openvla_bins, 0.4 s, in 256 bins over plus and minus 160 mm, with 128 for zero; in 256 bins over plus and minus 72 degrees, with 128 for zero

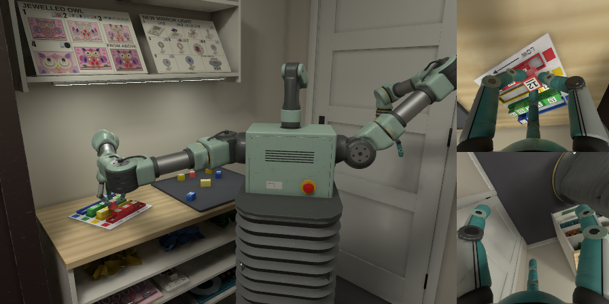R 625 4 1344, 1 97 25, -98 -4 19, 142, tips 0 -82 147, 71 41 147, -71 41 147. L -450 191 1259, 1 97 26, -48 23 -85, 25, tips 0 18 145, 20 -9 146, -19 -9 145. Base. Camera 584, -1 -97 -25

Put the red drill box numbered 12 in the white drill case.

128 128 128 128 128 128 255 128 128 128 128 128 128 128 128 128 127 131 126 128 128 128 18 128 128 128 128 128 128 128 128 128 128 128 128
